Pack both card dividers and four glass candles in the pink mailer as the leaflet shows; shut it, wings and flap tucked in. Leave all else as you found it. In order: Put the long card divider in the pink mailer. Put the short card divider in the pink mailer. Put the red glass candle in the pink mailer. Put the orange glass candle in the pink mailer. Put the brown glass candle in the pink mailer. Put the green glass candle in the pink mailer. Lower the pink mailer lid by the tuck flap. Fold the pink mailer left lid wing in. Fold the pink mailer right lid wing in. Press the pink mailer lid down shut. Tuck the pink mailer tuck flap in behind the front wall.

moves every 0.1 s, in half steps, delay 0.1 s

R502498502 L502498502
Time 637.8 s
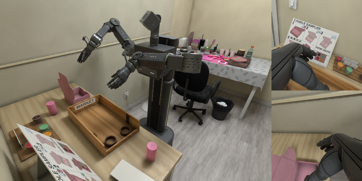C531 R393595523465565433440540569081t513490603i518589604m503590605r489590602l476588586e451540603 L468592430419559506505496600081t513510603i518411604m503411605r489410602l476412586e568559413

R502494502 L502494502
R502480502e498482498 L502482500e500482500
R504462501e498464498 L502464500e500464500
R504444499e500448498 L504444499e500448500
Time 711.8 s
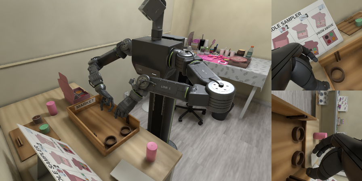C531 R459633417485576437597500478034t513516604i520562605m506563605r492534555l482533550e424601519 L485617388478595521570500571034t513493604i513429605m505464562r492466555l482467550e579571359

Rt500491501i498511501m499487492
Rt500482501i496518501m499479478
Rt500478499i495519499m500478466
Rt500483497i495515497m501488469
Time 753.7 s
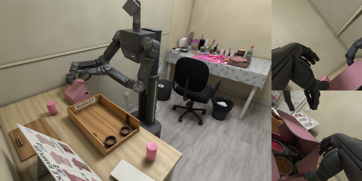C531 R372642512506579439508438422050t513508605i518571605m504570605r490571602l477573592e420624606 L400623501429564471554576537049t513492604i518430605m504430605r489429602l477428592e510635494

hold
L498508502
R500498502500496500500 L490526508500496502500e490502512
R500498502500494500500i499497500 L482546510500494502500e486502522
R498498502 L477558505e486502520
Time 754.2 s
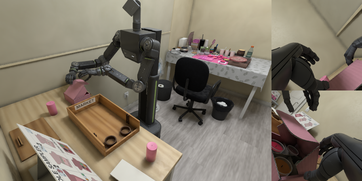C531 R372642512506579439508438422050t513508605i518570605m504570605r490571602l477573592e420624606 L399624501429564470553576538049t513492604i518430605m504430605r489429602l477428592e510635494

R501500504500496500500 L476562495500496500500e490500512
R505504505 L481558488
R508512506i500501500 L489554486
R512520510i501502500 L496548493
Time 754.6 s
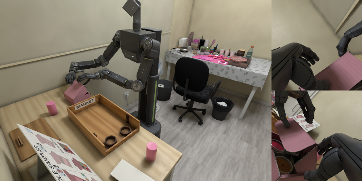C531 R372642512508579439510438422049t513508605i517568605m504570605r490571602l477573592e419624605 L395633502430564469552576539049t513491604i518430605m504430605r489429602l477428592e508635497

R513524513 L504546499t500501501
R515528513i501501500 L507542505t499501501
R513524511i500501500 L507536505
L505524503
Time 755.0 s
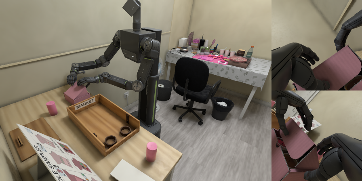C531 R374646514508579439510438422050t513508605i518570605m504570605r490571602l477573592e421625606 L395641501430564468552576539050t513493605i518430605m504430605r489429602l477428592e509636498

L504512501
Lt499499500
Ri500499500
Lt499499499
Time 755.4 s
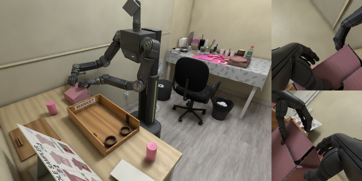C531 R374648515508579439510438422050t513508605i518571605m504570605r490571602l477573592e422626607 L395645502430564469552576539051t513493605i518430605m504430605r489429602l477428592e510636499

Lt499499499
hold
Lt498498500
R503500497 L502498500
Ri500498500
hold
R504498499
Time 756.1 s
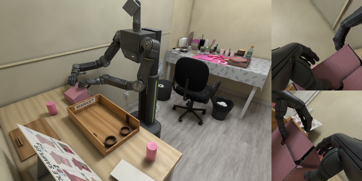C531 R374648515508579439510438422050t513508605i518571605m504570605r490571602l477573592e422626607 L395645502430564469552576539050t513492604i518430605m504430605r489429602l477428592e510636499

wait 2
R504506501 L512496506
R505514505502500500500 L522494514500500498500t499497500
R508522506 L535490521501498496500
R508526506 L545484527501496494500
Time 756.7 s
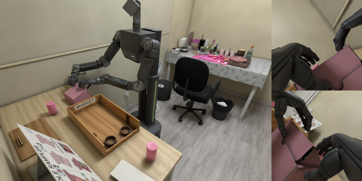C531 R375649515508579439510438422050t513508605i517571605m504570605r490571602l477573592e423626607 L396644502430564468552576539050t512492604i518430605m504430605r489429602l477428592e511637499

R508530506 L546478531501492496500t501501500e522508516
R507530505 L544470533502490498500
R507530503i501498500 L538464530502488500500
R505526503 L532462525500488500500
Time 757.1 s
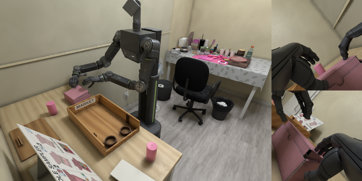C531 R376653516509579439510439422050t513508605i517571605m504570605r490571602l477573592e424627607 L403641507433566467553574541049t512491604i518430605m504430605r489429602l477428592e515638501

R504518501 L522470516
hold
L507492503
hold
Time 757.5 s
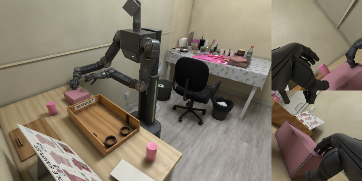C531 R376657516509579439510439422050t513508605i518570605m504571605r490571602l477573592e425628606 L407637510435567464551574544049t513491604i518430605m504430605r489429602l477428592e516639505

R502500500i499499500
hold
R502496500t500497499i499503500m499502500r500504500l501501500 L502496502t500503500i500497500m500497500r500497500l500497500
R502480502t500491499i500510500m499509500r500509500l501505499 L509486502500498500500t500509500i500492500m500492500r500492500l500495499
R503458505500502500500t500486500i500517499m500516500r500516499l500509497 L517474502500494500500t500514500i500487500m500487500r500487500l500490496
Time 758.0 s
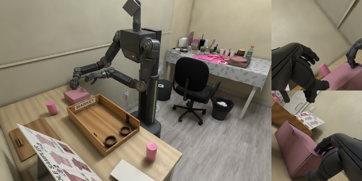C531 R376657516508579439510439422051t513508605i518570605m504571605r490571602l477573592e425628606 L407636510435566463551574544049t513491604i518430605m504429605r489429602l477427592e516639505

R504434509497510497500t500485499i500514499m500516500r500513500l500511496 L533454493t500516499i500487500m500484500r500485500l500488494
R504418516497522495500 L549438479500494500500r500491500
R504406518495534489500i500503500m500503500r500504500l500506497 L561428462i500495499r500494499l499494497e531502473
R503394522493544485500l499503498 L567426452e534500461
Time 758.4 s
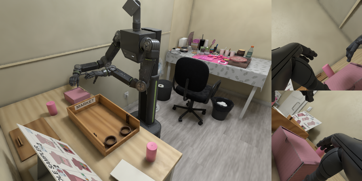C531 R376649518506579438505438422081t513491604i518588604m503589605r490588602l477585587e425627611 L411630509436567462550574545081t512509604i518414605m504412605r489413603l477416588e518639505

R503388522492552483500 L563432451
R505386521490554484500 L554442457
R506396519491548486500 L537460471
R506412517489540488500
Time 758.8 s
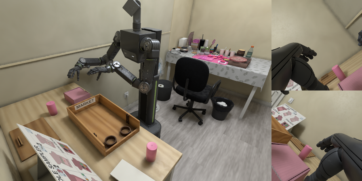C531 R375632521496577436479437425081t513490603i518587605m503590605r490590602l477585587e427626622 L421619502436567461550574546081t512510603i518411604m504410605r489410602l476412586e523639500

R503440512492526492500
hold
hold
hold
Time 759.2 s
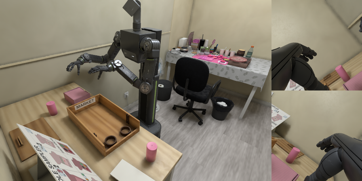C531 R375621523489575434463436433081t513490603i517587605m503590605r490590602l477585587e430626625 L423617500437567461550574546081t512510603i518411604m504410605r489410602l476412586e524639498

hold
hold
hold
hold
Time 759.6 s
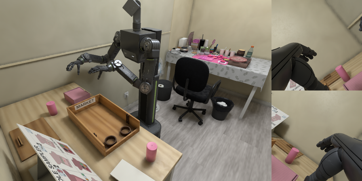C531 R375621523489574434463435433081t513490603i518587605m503590605r490590602l477585587e430626625 L423617500437567461549574546081t512510603i518411604m504410605r489410602l476412586e524639498

hold
hold
hold
hold
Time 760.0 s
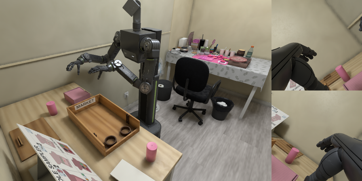C531 R375621523489574434463435433081t513490603i517587605m503590605r490590602l477585587e430626625 L423617500437567461549574546081t512510603i518411604m504410605r489410602l476412586e524639498

hold
hold
hold
hold
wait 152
done
